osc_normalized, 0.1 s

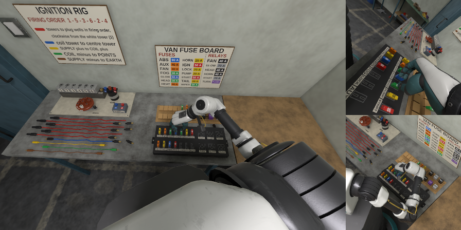R 364 -212 76, 0 1 -100, 46 89 1, 14, tips 14 32 124, 24 61 125, 7 62 125, -10 41 62, -22 40 57. Base. Head -25 55. Camera 55 -36 720, 52 -24 -82, -42 -91 0

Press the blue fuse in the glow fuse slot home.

[-0.002, 0.004, -0.022, 0.000, 0.000, 0.000, 0.70, 0.000, 0.000, 0.000, 0.000, 0.000, 0.000, 0.000, 0.000, 0.000, 0.000, 0.000, 0.000, 0.000, 0.000, 0.000, 0.000, 0.000, 0.000, 0.000, 0.000]
